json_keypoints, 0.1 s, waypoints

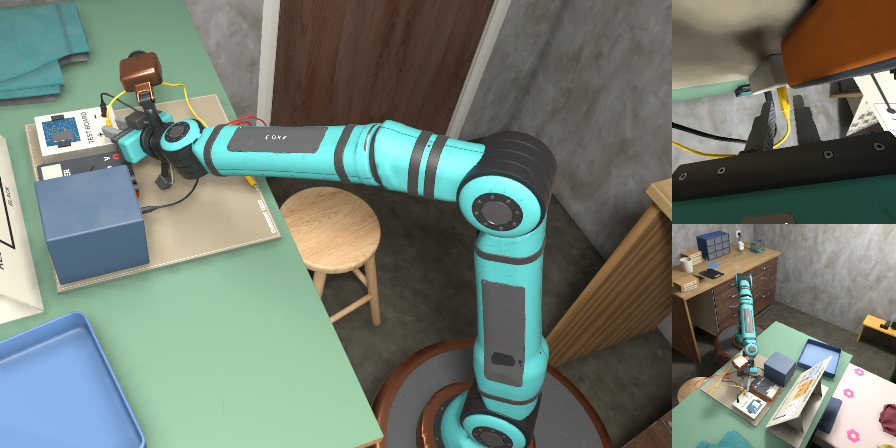R 927 -258 69, 82 -42 -39, 45 89 -1, 22. Camera 464 618 986, 0 -64 -77, -98 -17 14
{"arm": {"points": [828.5, -207.7, 115.5, 917.1, -277.2, 69.1, 936.4, -239.5, 68.7]}}

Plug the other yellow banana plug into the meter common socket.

{"arm": {"points": [805.9, -200.4, 142.0, 889.9, -266.7, 83.7, 909.2, -228.9, 84.1]}}
